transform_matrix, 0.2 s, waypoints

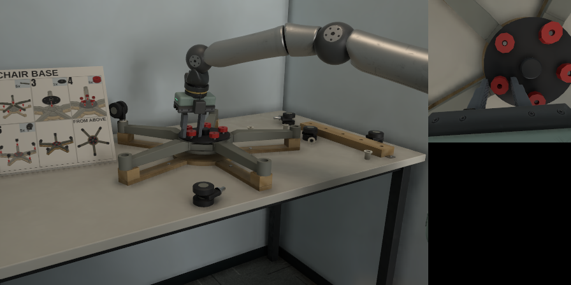R 797 37 85, 17 -3 -99, -52 -85 -6, 39. Camera 75 974 427, 54 -79 -30, -82 -57 1
matrix: 0.837 -0.520 0.169 0.797 -0.522 -0.852 -0.034 0.037 0.161 -0.060 -0.985 0.085; gripper: 0.039

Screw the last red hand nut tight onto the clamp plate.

matrix: 0.913 -0.371 0.167 0.797 -0.371 -0.928 -0.035 0.037 0.168 -0.030 -0.985 0.085
